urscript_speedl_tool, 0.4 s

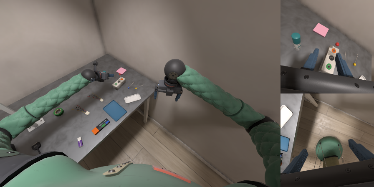R 148 530 384, 0 100 0, 99 0 -13, 110. L -244 624 678, 40 60 69, 91 -18 -37, 45. Camera 759, 0 79 62, 100 0 0

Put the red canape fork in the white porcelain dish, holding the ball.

speedl(in_tool([0.000, 0.000, 0.000, 0.00, 0.00, 0.00]), a=5) # right
rq_move(0) # right
speedl(in_tool([-0.015, 0.068, 0.070, -0.17, 0.48, 0.09]), a=5) # left
rq_move(151) # left
